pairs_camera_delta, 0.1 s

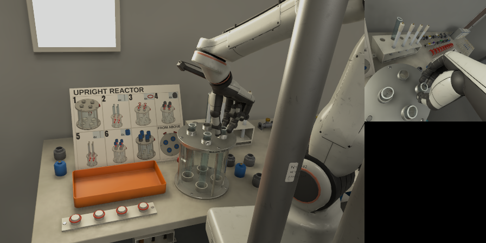R 132 22 970, -7 90 43, 68 -27 68, 24, tips 21 43 176, 34 89 178, 8 87 176, -14 60 81, -31 58 74. Base. Camera 642, 7 -90 -42

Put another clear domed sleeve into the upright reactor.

position x=+0 y=+1 z=+0 rotation rx=+0.0 ry=-0.1 rz=+0.0 grip=+7 thumb thumb_x=+0 thumb_y=-2 thumb_z=+0 index index_x=+0 index_y=+3 index_z=+0 middle middle_x=+1 middle_y=+8 middle_z=+3 ring ring_x=+0 ring_y=-3 ring_z=+8 little little_x=+1 little_y=-3 little_z=+7 | base forward=+0 left=+0 turn_left=+0.0
